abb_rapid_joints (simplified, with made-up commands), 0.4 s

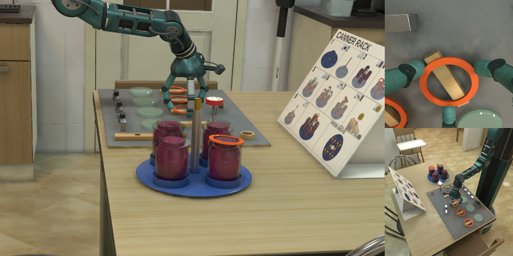R joints 4 3 79 21 -46 146, 453 1 28, 0 0 -100, -94 -33 0, 67, tips 0 -41 152, 37 21 152, -37 21 152. Torso joints 783. Base. Camera -175 -1592 509, 36 88 -30, 93 -36 5
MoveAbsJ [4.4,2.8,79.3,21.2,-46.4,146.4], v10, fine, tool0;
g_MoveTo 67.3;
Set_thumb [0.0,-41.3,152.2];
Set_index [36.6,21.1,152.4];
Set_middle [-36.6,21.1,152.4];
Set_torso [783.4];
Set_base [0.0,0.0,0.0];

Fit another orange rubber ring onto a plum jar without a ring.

MoveAbsJ [5.4,1.9,83.0,21.0,-49.4,146.5], v40, fine, tool0;
g_MoveTo 51.5;
Set_thumb [0.0,-29.1,149.2];
Set_index [20.5,12.1,147.5];
Set_middle [-20.6,12.1,147.5];
